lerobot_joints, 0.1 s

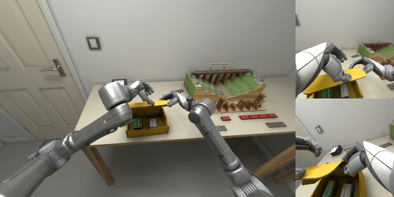R joints 18 23 -17 117 45 -54 57, 637 -83 1009, 7 87 -48, 100 -3 8, 4, tips 16 37 134, 24 52 131, 7 61 135, -9 68 130. L joints 40 26 -43 128 16 -80 91, 594 -31 1092, 17 -65 -74, -99 -10 -14, 51, tips 13 -14 135, 25 -82 135, 6 -82 135, -11 -82 131. Torso joints 774. Base. Camera 138 -2 1481, 75 -2 -66, -2 -100 0
{"right_j1.pos": 18.3, "right_j2.pos": 23.3, "right_j3.pos": -16.6, "right_j4.pos": 117.1, "right_j5.pos": 45.4, "right_j6.pos": -54.0, "right_j7.pos": 57.3, "right_grip.pos": 3, "right_thumb_x.pos": 16.3, "right_thumb_y.pos": 36.7, "right_thumb_z.pos": 133.8, "right_index_x.pos": 24.0, "right_index_y.pos": 52.1, "right_index_z.pos": 131.2, "right_middle_x.pos": 7.1, "right_middle_y.pos": 60.7, "right_middle_z.pos": 134.5, "right_ring_x.pos": -9.4, "right_ring_y.pos": 68.1, "right_ring_z.pos": 130.3, "left_j1.pos": 40.0, "left_j2.pos": 25.7, "left_j3.pos": -43.4, "left_j4.pos": 128.3, "left_j5.pos": 16.1, "left_j6.pos": -80.2, "left_j7.pos": 91.1, "left_grip.pos": 49, "left_thumb_x.pos": 12.6, "left_thumb_y.pos": -14.5, "left_thumb_z.pos": 134.6, "left_index_x.pos": 24.9, "left_index_y.pos": -81.6, "left_index_z.pos": 135.5, "left_middle_x.pos": 6.5, "left_middle_y.pos": -81.8, "left_middle_z.pos": 135.4, "left_ring_x.pos": -11.1, "left_ring_y.pos": -81.9, "left_ring_z.pos": 131.2, "t1.pos": 774.0, "forward.pos": 0.0, "left.pos": 0.0, "turn_left.pos": 0.0}

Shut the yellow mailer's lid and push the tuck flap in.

{"right_j1.pos": 18.5, "right_j2.pos": 23.0, "right_j3.pos": -16.6, "right_j4.pos": 116.7, "right_j5.pos": 44.9, "right_j6.pos": -54.5, "right_j7.pos": 58.1, "right_grip.pos": 0, "right_thumb_x.pos": 10.3, "right_thumb_y.pos": 75.5, "right_thumb_z.pos": 114.8, "right_index_x.pos": 22.2, "right_index_y.pos": 43.6, "right_index_z.pos": 126.6, "right_middle_x.pos": 6.1, "right_middle_y.pos": 49.7, "right_middle_z.pos": 128.5, "right_ring_x.pos": -10.2, "right_ring_y.pos": 61.8, "right_ring_z.pos": 128.2, "left_j1.pos": 37.6, "left_j2.pos": 25.5, "left_j3.pos": -45.2, "left_j4.pos": 128.6, "left_j5.pos": 11.8, "left_j6.pos": -77.4, "left_j7.pos": 90.3, "left_grip.pos": 53, "left_thumb_x.pos": 11.5, "left_thumb_y.pos": -9.8, "left_thumb_z.pos": 134.6, "left_index_x.pos": 24.8, "left_index_y.pos": -81.7, "left_index_z.pos": 135.5, "left_middle_x.pos": 6.4, "left_middle_y.pos": -81.9, "left_middle_z.pos": 135.4, "left_ring_x.pos": -11.1, "left_ring_y.pos": -82.0, "left_ring_z.pos": 131.2, "t1.pos": 773.6, "forward.pos": 0.0, "left.pos": 0.0, "turn_left.pos": 0.0}
